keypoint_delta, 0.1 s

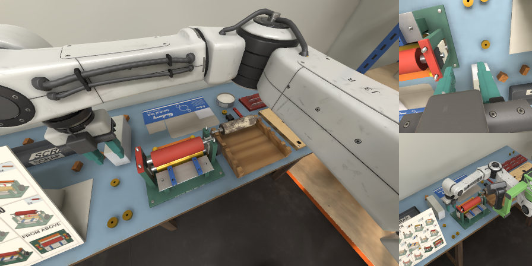R -231 298 178, 0 100 0, -92 0 -38, 39. Base. Head -25 50. Camera 474, 0 76 64, 100 0 0

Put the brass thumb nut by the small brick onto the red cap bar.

R465542494500501500500501500 B500500500
